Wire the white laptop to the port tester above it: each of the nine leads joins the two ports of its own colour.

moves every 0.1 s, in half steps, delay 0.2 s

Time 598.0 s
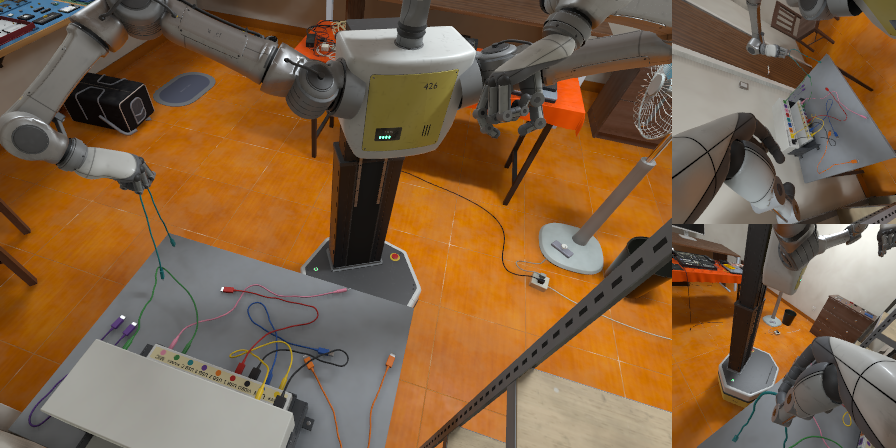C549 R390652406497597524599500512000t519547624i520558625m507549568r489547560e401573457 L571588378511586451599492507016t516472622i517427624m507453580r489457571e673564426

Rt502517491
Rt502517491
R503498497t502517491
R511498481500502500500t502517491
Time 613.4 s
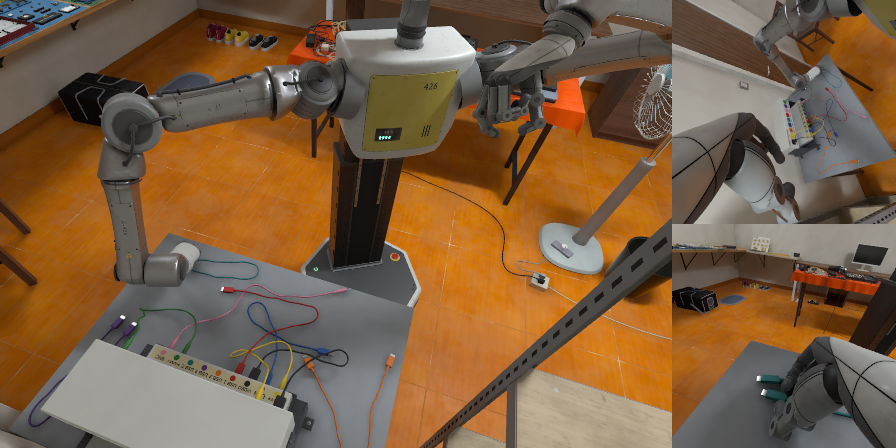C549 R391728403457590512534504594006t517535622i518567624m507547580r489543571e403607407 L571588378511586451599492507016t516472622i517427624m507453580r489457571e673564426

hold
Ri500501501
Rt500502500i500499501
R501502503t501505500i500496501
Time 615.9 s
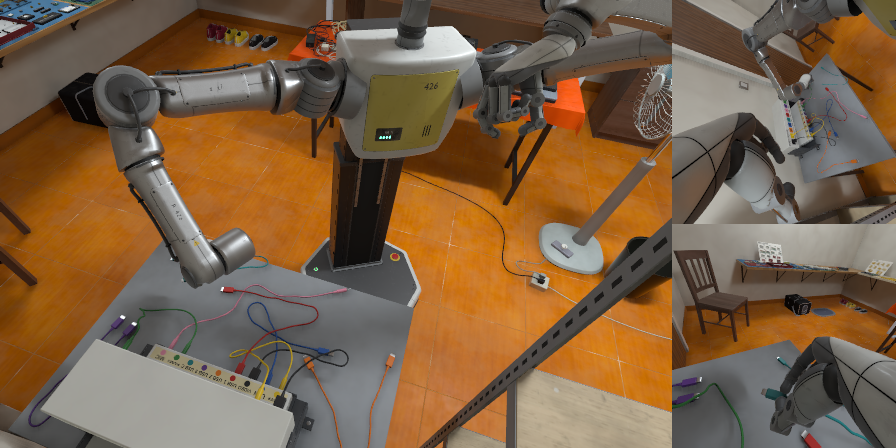C549 R417701375464590476453504588000t518540622i519562623m507548568r489546560e408594401 L571588378511586451599492507016t516472622i517427624m507453580r489457571e672563425

R533530403500440500500t501512495
R521542406500446500500t501512495
R512548420500458500500t501512495
R505544436500470500500t501512495
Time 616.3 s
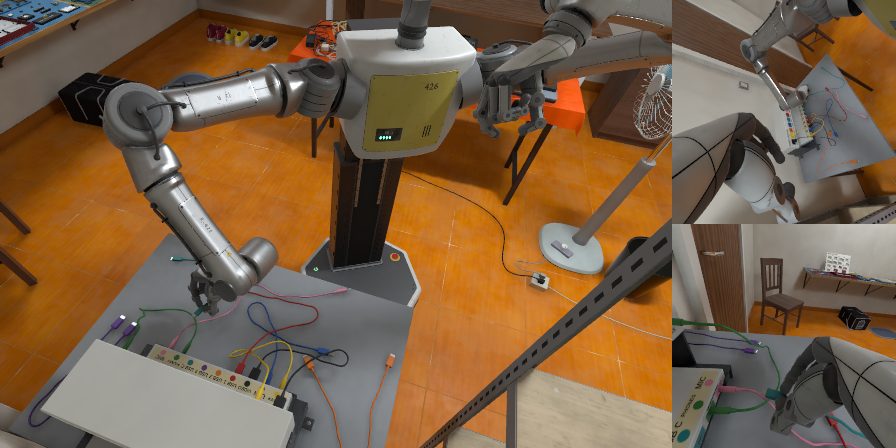C549 R427704355477590463419503558000t518540622i519562623m507548568r489546560e416596390 L571587378511586450599492507016t516472622i517427624m507453580r489457571e672563425

R500536461t501512495
R496526480498494499500t501512495
Rt501512496
Rt501511496i502490495
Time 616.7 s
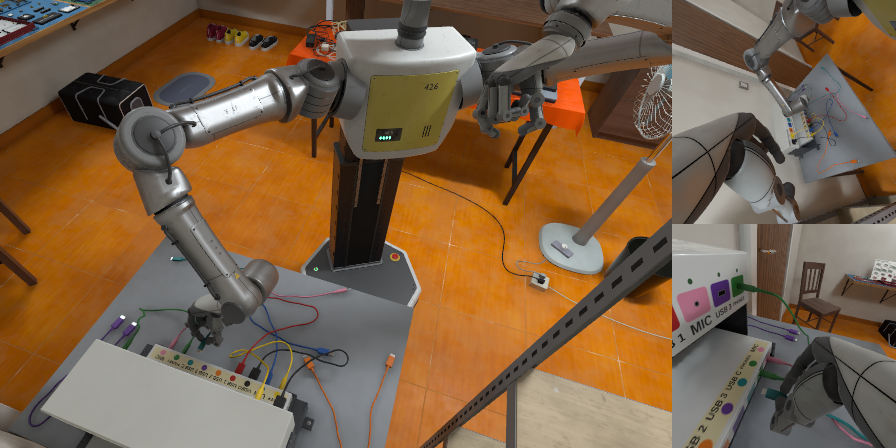C549 R429713340486590460408503539000t518540622i519562623m507548568r489546560e421601383 L571588378511586451599492507016t516472622i517427624m507453580r489457571e672563426

Rt500507497i501494497m500500499
R501498503t500505498i501495498
Rt500505498
Rt500506498m500500501
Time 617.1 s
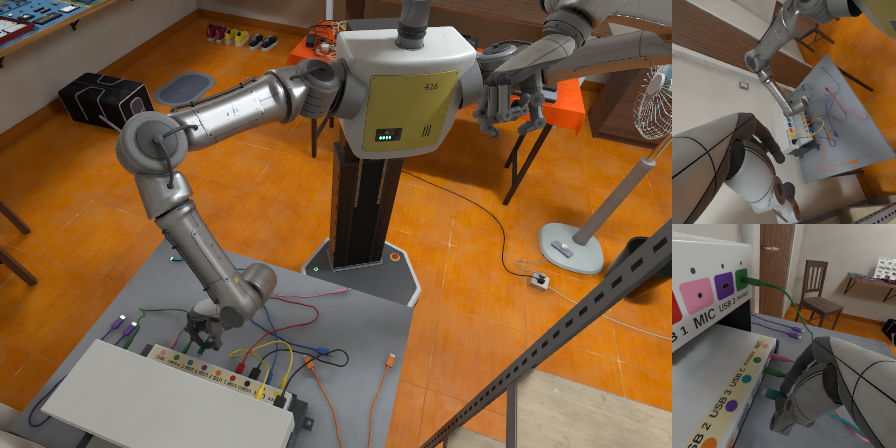C549 R428715339487590459407503538000t518540622i519562623m507548568r489546560e421602382 L571587378511586450599492507016t516472622i517427624m507453580r489457571e672563426

R501498503t500506498
R500498504
hold
hold
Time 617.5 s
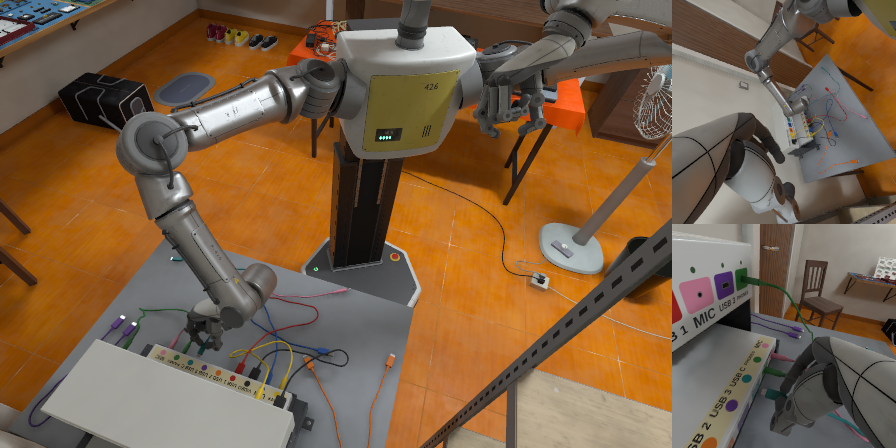C549 R428715339487590459408503538000t518539622i519562624m507548568r489546560e421602382 L571588378511586451599492507016t516472622i517427624m507453580r489457571e672563426

hold
R500496500493500486500t500506498
R497496497486498474500t500507497i501494497
R495494496488498479500t500508497i501493497
R495494496t501509497i502491496
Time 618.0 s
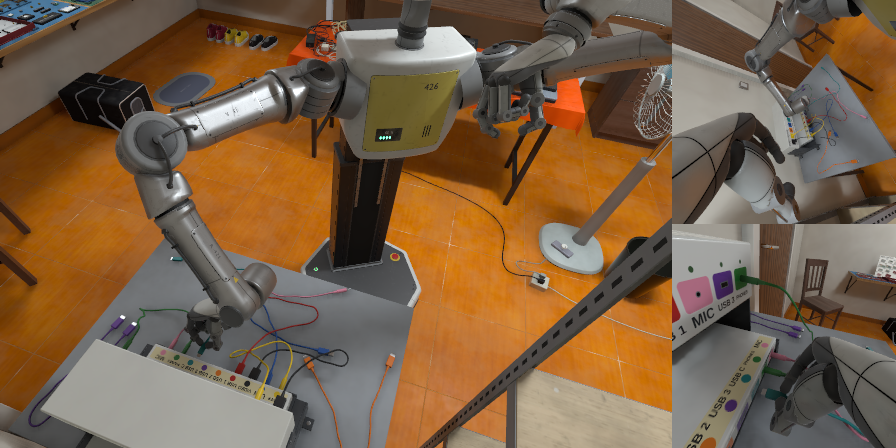C549 R428715339489590458408507538000t518539622i519562624m507548568r489546560e420602384 L571588378511586451599492507016t516472622i517427624m507453580r489457571e672563426

Rt500508498i501493497m500500499
R503498499t501507498
Rt501507497
R501498503t500507497
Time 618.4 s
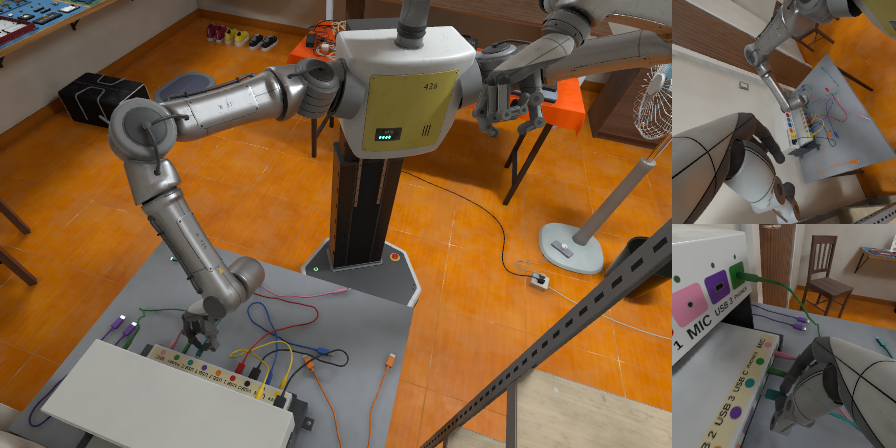C549 R427715338498588453409518536000t518539622i519562623m507548568r489546560e416600388 L571587378511586450599492507016t516472622i517427624m507453580r489457571e672563426

hold
hold
hold
R501496503
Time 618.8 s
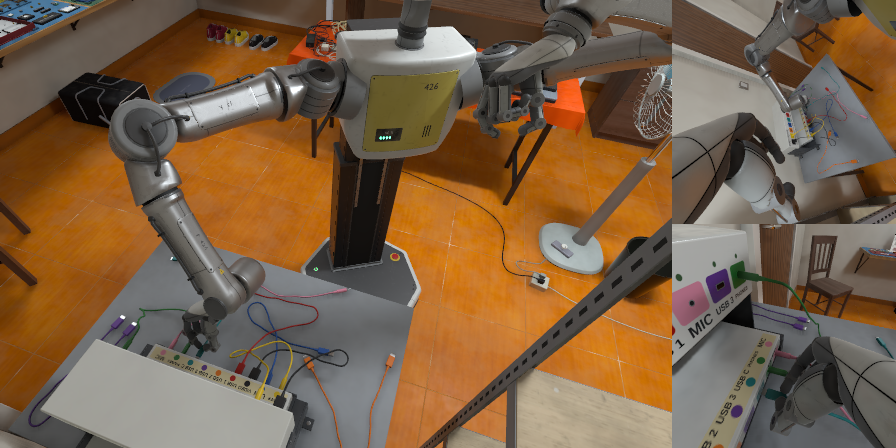C549 R428715338498588453409518536000t518539622i519562623m507548567r489546560e416600388 L571588378511586451599492507016t516472622i517427624m507453580r489457571e672563426

Re504496495
hold
hold
hold
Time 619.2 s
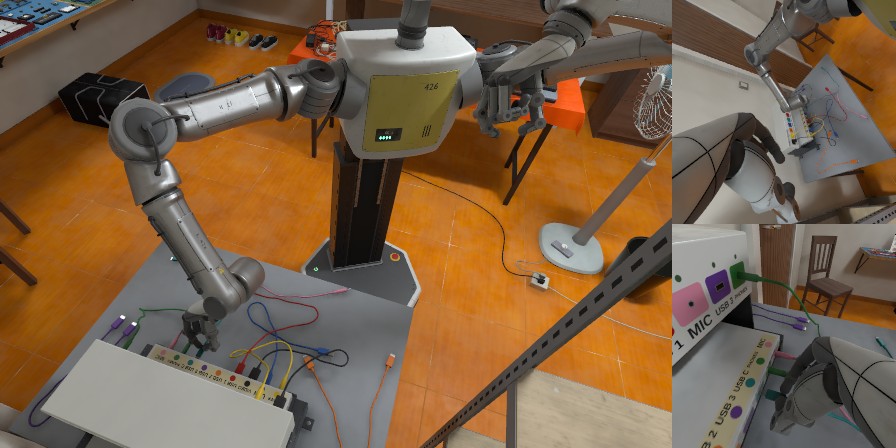C549 R427715338498588453409517536000t518539622i519562623m507548567r489546560e416600388 L571588378511586451599492507016t516472622i517427624m507453580r489457571e672563426

R505496509t500507498 L493516497509490500500t500497501i500503500
R507490514t500507498i501494497 L480538486522476501500t500498500i500503499
R506480511t500506498 L464568473536460503500t500494499i501507498m500500498r500500498
R506470507500498500500 L454594461547448504500t500499500i500501500m499500500r500500501
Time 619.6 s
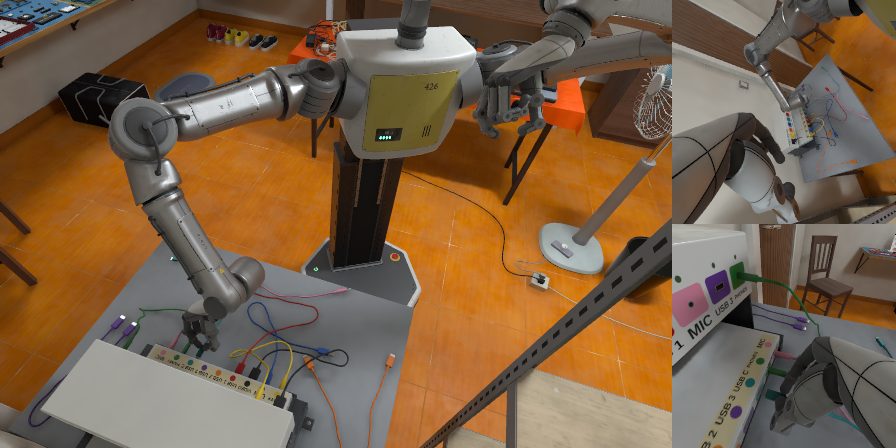C549 R428715338498588453409517536000t518539622i519562623m507548567r489546560e416600388 L571589378512587453599492509015t516472622i518427624m507453580r489457571e672563424

R521462512500492500500 L447610456556438503500r500500501
R545460523502486501500 L447618453560434503500e422526416
R577470538501474503500t500507497 L448622454560432503500i500499500
R607482549500464504500t501508497i502493497e528498467 L450624455560432503500
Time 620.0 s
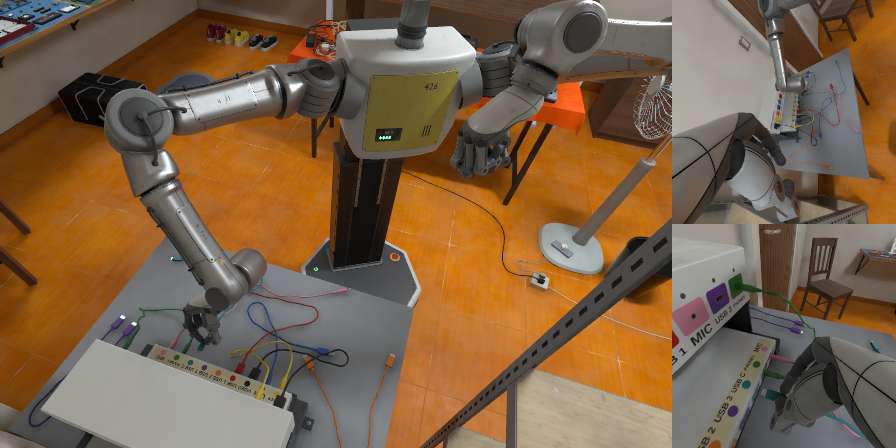C549 R430709340499588453408517534000t518540623i519562623m507548567r489546560e414596391 L562607371521597489591485539011t517469622i518430624m506454579r489457571e659565410

R622490556502458505500t501509496i502491496e546508448 L453624454560432503500
R624492557502458505500t501510496i502490495 L453626454560432503500
R621494558502458505500t501512495i501489494 L453628454557438504500
R622492560500458504500t501513495i501488494 L449630457556446503500
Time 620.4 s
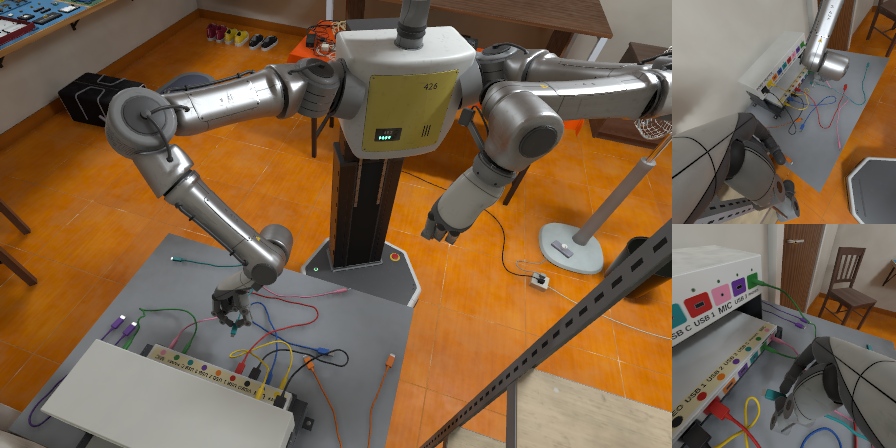C549 R449705349508589454402515512000t518540622i520562624m507548567r489546560e419595386 L551632363512591541565462566012t516469622i518429624m506453580r489457572e644575394

R623492558500458504500t501513495e590534424 L449628461554456503500e425608452
R622492556500460504500t501513495e606538423 L447628467552462502500e415610461
R618492554500460504500t501513495e610542432 L444628474552466502500
R610494553498462504500t501513495e613546442 L440628488552466502500
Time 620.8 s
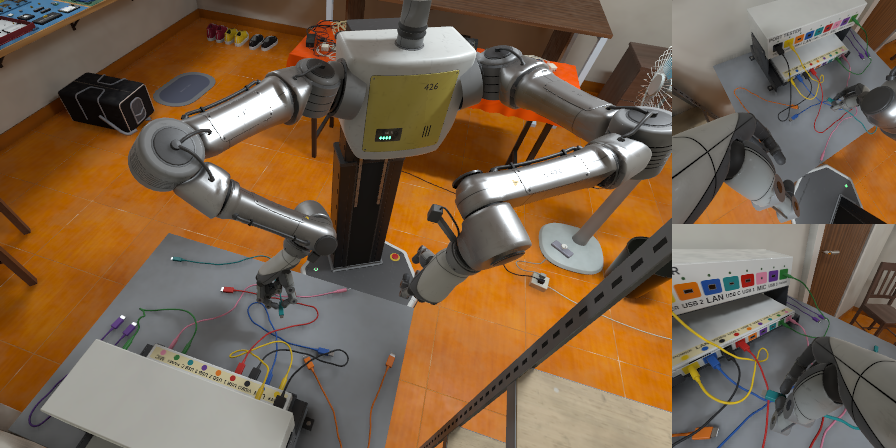C549 R475704361517589459402511483000t518540623i519561624m507548567r489546560e433601372 L539657355489566575539434564012t516469622i518429624m506453580r489457572e630595383

R585494541498470504500t501513495 L431624506552466502500
R557496528499482502500t501513495 L428618522552466502500
R528498515500490500500t501509496i502492496 L425608538549466503500
R510498507t501506497i501495497 L430590547543470502500
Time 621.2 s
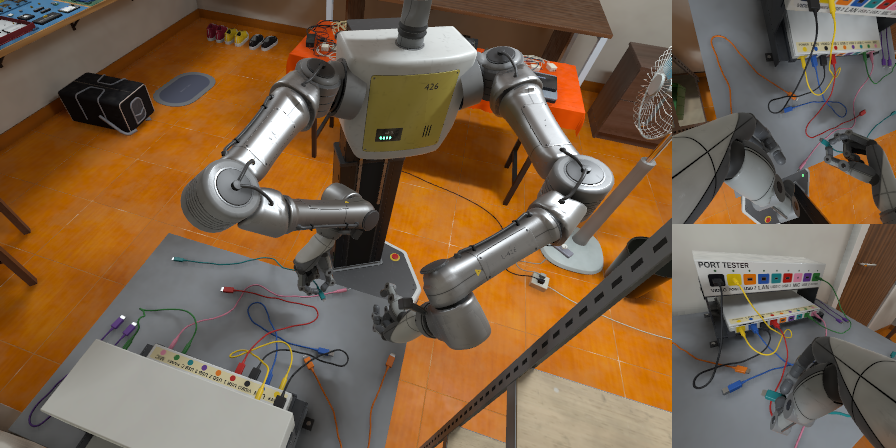C549 R497703371524590463410507458000t518540623i519561624m507548567r489546560e456610360 L526682352469533589527413542012t516469622i518429624m506453580r489457572e612619379

Rt501506497 L448562542532478502500
L467538533522484501500
Rm500500501 L487516518509492500500
hold
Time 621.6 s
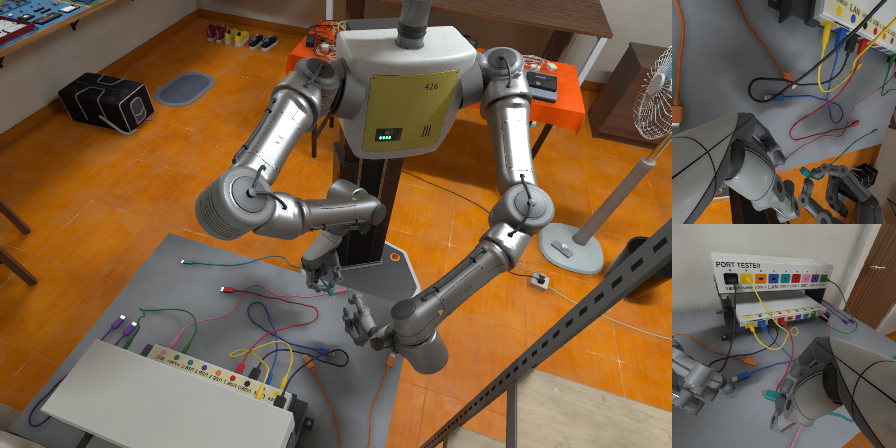C549 R500703373526590465411507454000t518540623i519562623m507548567r489546560e460611358 L511700360451504587522404517012t516469622i518429624m506453580r489457572e598640383

L501498503500500500500
hold
hold
hold
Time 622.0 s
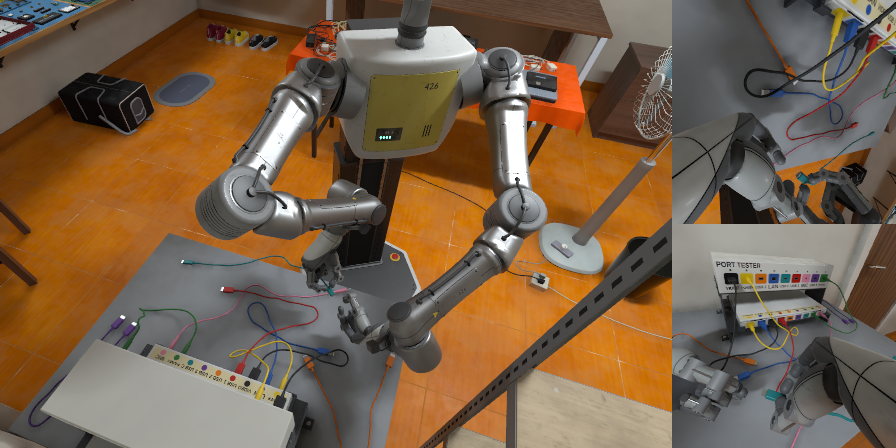C549 R501703373526590465411507454000t518540622i519562623m507548568r489546560e460611358 L509702362448500585522403514012t516469622i518429624m506453580r489457572e598642384

hold
hold
R504500502
hold
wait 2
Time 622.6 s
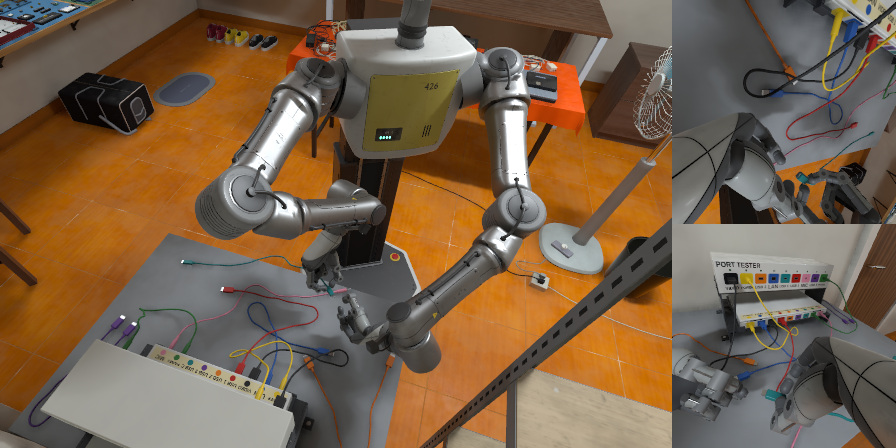C549 R501703373526590465411507454000t518540622i519562623m507548568r489546560e460611358 L509702362448500585522403514012t516469622i518429624m506453580r489457572e598643384

L496502505511504485500t500496500i500503500
L488508503520510472500t500497499i500502499r500500499
L484508506520512472500t500499500i500501500r499500500e335502534
L485504519513508482500t500499500r499500500e410506525
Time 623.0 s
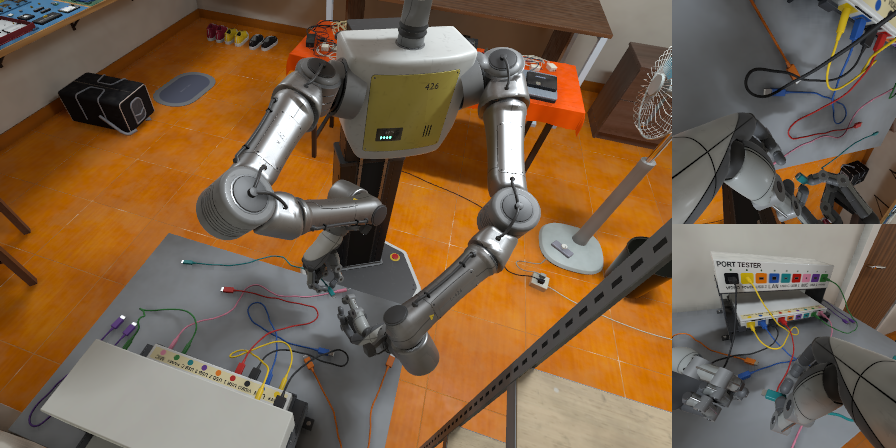C549 R501703373526590465411507454000t518540622i519562623m507548568r489546560e460611358 L508703362449499586516402508009t517468622i518431624m506454580r489457572e594642384

L489500534t500495499i500505499m500499499r500500499e503512503
R505496502 L493496539t500499500i500501500m500499501r501500500
L494494537t500499500i500501500
L491496529t500501501
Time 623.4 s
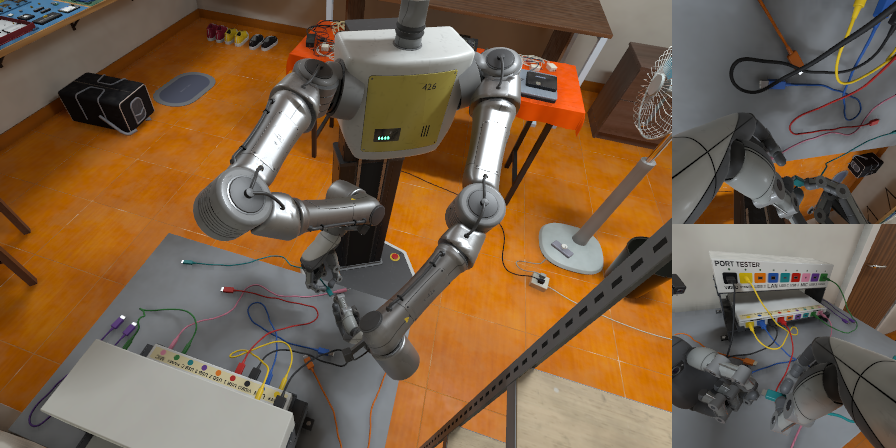C549 R500703373526590465411508454000t518540622i519562623m507548568r489546560e460611358 L504704365453498588505400500005t517464622i518433623m506453579r489457571e579643387

L490496522i500501500
L494498513
L499498506
L503498503
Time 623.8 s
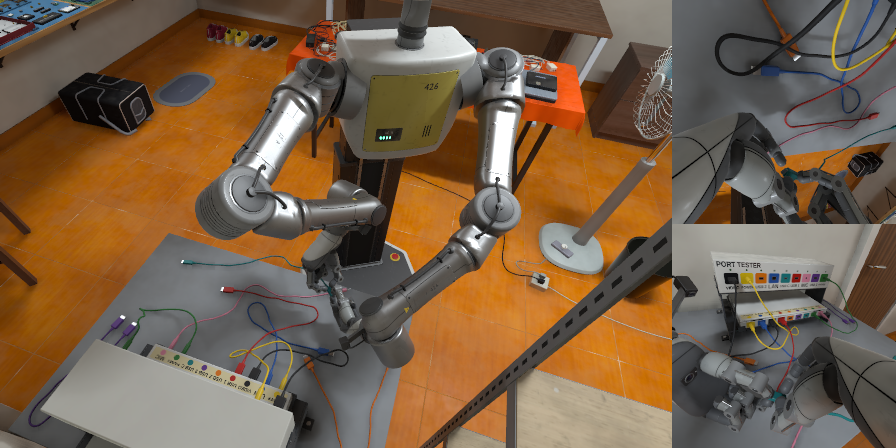C549 R500703372526590465411508454000t518540622i519562623m507548568r489546560e459611359 L502704370453498588505400500006t517465622i518432624m506453580r490457571e586644386

Li500501500
Lt500499500
L500494504t500498499i500502499
L498490505t501495498i501505498m500500498r500500499
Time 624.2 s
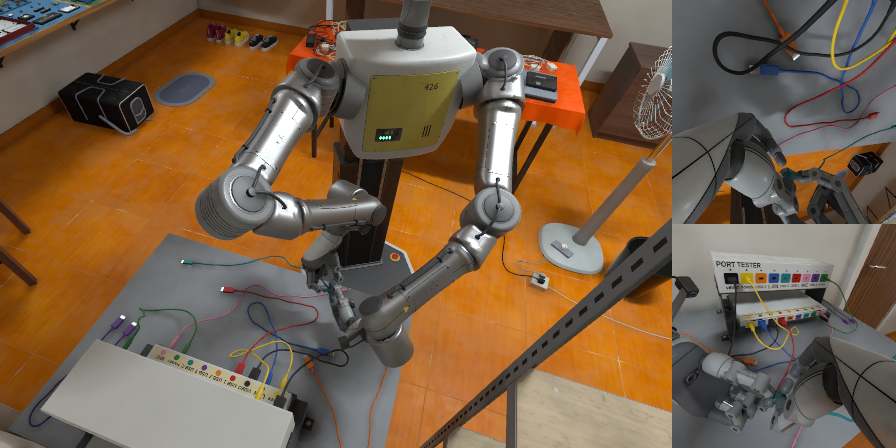C549 R501703372526590465411507454000t518540622i519562623m507548568r489546560e460611358 L502704370453498588505400500006t517465622i518432624m506453580r490457571e586645386

L500490504t500499500i500502500m501500500r499500500
Lt500501501m500500501
L503496503r500500501
hold
